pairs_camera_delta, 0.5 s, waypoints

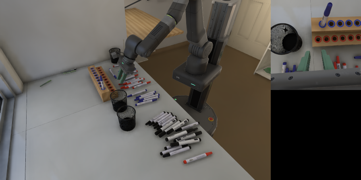R -87 -60 937, -37 78 51, -47 -63 62, 28. Base. Camera 1503, -4 -76 -65

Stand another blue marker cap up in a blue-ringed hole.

position x=+49 y=+22 z=+10 rotation rx=+13.1 ry=+23.6 rz=-21.5 | base forward=+0 left=+0 turn_left=+0.0
